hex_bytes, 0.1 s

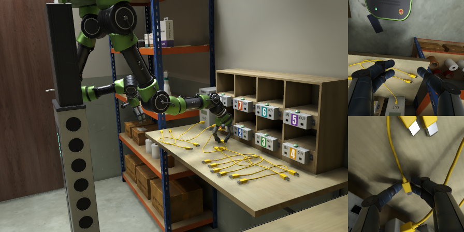R 238 523 1587, -3 98 18, -99 -5 9, 18, tips 0 -17 146, 12 19 146, -12 18 146. L -217 425 1732, 25 96 12, -42 0 91, 46, tips 0 32 145, 12 -32 146, -12 -31 146. Base. Camera 1402, -1 23 97, 100 5 0

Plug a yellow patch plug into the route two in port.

800800800800800800E948007EF7FB8007F1807800816801800800800800800800A19800800800800800800800800800800800800
